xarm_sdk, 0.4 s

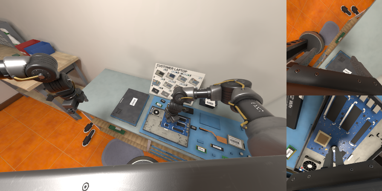R 433 -221 876, 0 0 -100, -94 -34 0, 8. L 440 339 1090, 0 0 -100, 100 0 0, 110. Base. Camera 125 -8 1582, 62 -3 -78, -5 -100 0
right.set_servo_cartesian([433.0, -221.2, 876.0, 180.0, 0.0, -69.9])
right.set_gripper_position(63)
left.set_servo_cartesian([440.0, 339.1, 1089.9, 179.9, -0.1, 90.0])
left.set_gripper_position(850)
base.move(0.0, 0.0, 0.0)

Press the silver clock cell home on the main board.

right.set_servo_cartesian([433.0, -221.2, 872.4, 179.9, -0.1, -69.9])
right.set_gripper_position(1)
left.set_servo_cartesian([440.0, 339.0, 1089.9, 179.9, -0.1, 90.0])
